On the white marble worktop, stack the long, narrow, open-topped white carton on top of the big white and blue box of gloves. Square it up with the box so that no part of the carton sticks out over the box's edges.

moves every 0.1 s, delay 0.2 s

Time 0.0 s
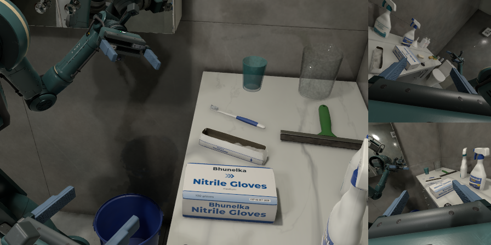C537 R474613350552507585586497448110e391661311 L476612463546506411420460456110e396660502

hold
L504501498502499501500
L511504494505499502500
L519506490508498504500
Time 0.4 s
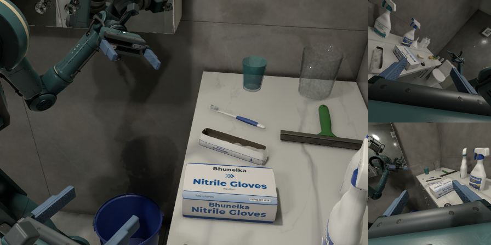C537 R474613350552507585586497448110e391661311 L476612463546508412420460455110e396659502

L526508488511497506500
L532510487514496506500
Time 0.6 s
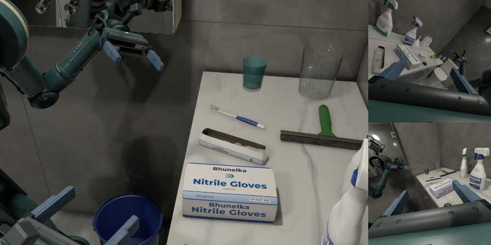C537 R474613350552507585586497448110e391661311 L480613461547514413422460451110e399657505

L536512487515495507496
L537513488515495507500
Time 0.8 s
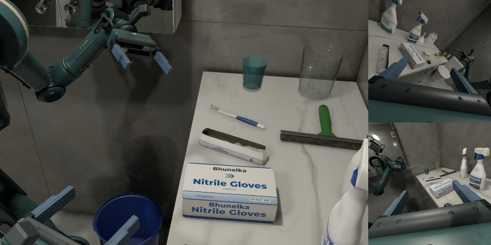C537 R474613350552507585586497448110e391661311 L487616458549525416425462445110e406653510

L537514490516495507486e540478509
L537516492516495507500e541479502
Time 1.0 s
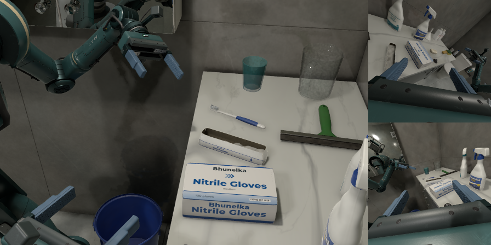C537 R474614350552507585586498448110e391661311 L497619454550540423430466437102e413648513

L537517494516495507481e540480497
L536519496516495508500
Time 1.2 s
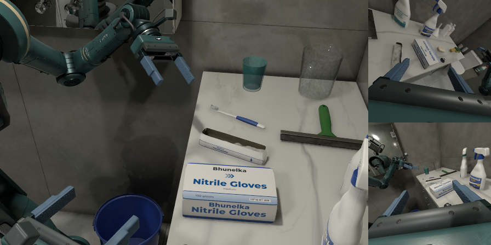C537 R474614350552507585586498448110e391661311 L503622453550548428433469432092e422644514

L535522497516495508484
L533525498516495507500
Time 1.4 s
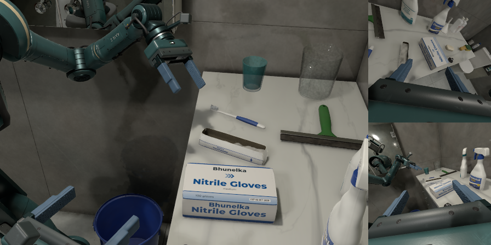C537 R474613350552507585586498448110e391661311 L511626452549560437438473426078e431639513

L531528498516496507496
L527531498516496507500
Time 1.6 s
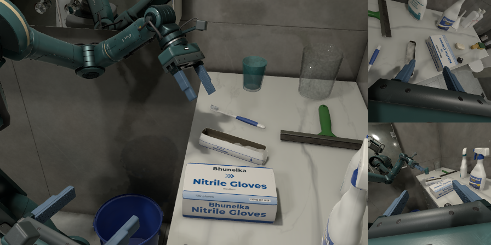C537 R474613350552507585586498448110e391661311 L521633451548571449443481420066e438636510

L524533499516495507500
L519533499515495507500
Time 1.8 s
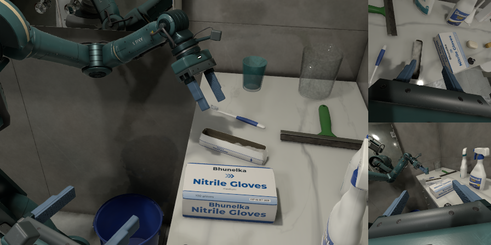C537 R474614350552507585586498448110e391661311 L526640451545580459446487417066e443634506

L514531499513496506500
L509526499510497505500
